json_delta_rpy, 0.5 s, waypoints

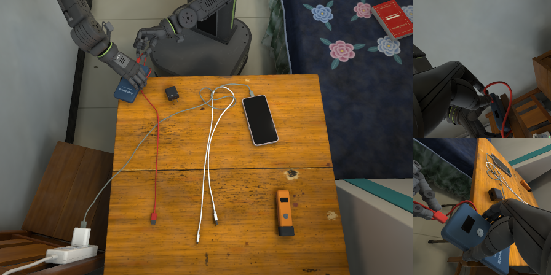R 493 17 668, 6 1 -100, -7 100 1, 63, tips 14 -1 105, 16 75 106, 2 75 106, -11 76 102, -23 70 92. L 409 -12 664, 98 10 -18, -12 99 -10, 0, tips 13 -31 105, 14 -45 106, 6 -37 58, -8 -35 52, -18 -34 47. Base. Camera 850 465 1551, -30 -15 -94, -45 89 0

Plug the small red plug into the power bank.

{"right": {"position": {"x": -1.2, "y": -0.4, "z": -2.6}, "rotation": {"roll": -0.4, "pitch": 0.2, "yaw": 0.0}, "grip": 0.60, "thumb": {"thumb_x": 1.4, "thumb_y": 45.5, "thumb_z": -6.7}, "index": {"index_x": 0.4, "index_y": -26.1, "index_z": -3.1}, "middle": {"middle_x": 1.2, "middle_y": -15.3, "middle_z": -2.7}, "ring": {"ring_x": 0.3, "ring_y": -4.7, "ring_z": 0.0}, "little": {"little_x": 0.1, "little_y": 0.5, "little_z": 0.0}}, "left": {"position": {"x": 5.1, "y": 0.7, "z": 0.7}, "rotation": {"roll": 0.6, "pitch": -0.2, "yaw": 0.1}, "thumb": {"thumb_x": 0.0, "thumb_y": -2.1, "thumb_z": -1.0}, "index": {"index_x": 0.1, "index_y": 2.4, "index_z": -1.0}, "middle": {"middle_x": 0.0, "middle_y": -0.1, "middle_z": 0.9}, "ring": {"ring_x": 0.0, "ring_y": 0.9, "ring_z": 1.5}, "little": {"little_x": 0.2, "little_y": -0.3, "little_z": 0.7}}, "base": {"forward": -0.3, "left": 0.0, "turn_left": 0.0}}
